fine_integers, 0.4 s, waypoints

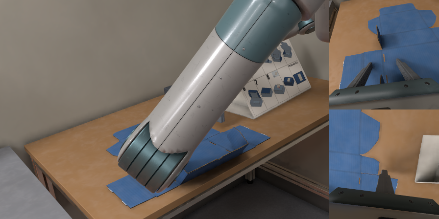R 542 -235 823, 0 1 -100, -32 -95 -1, 0. L 554 116 799, 56 -18 -81, -31 -95 0, 90. Base. Camera -94 857 1402, 59 -71 -38, -79 -60 -10
54234,-23515,82254,-30922,5081,96,0,55394,11635,79932,28635,-4609,9242,8952,0,0,0

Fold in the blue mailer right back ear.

54573,-23786,81946,-31006,5101,-6,27,55365,11683,78941,28729,-4663,9029,8972,8,7,6
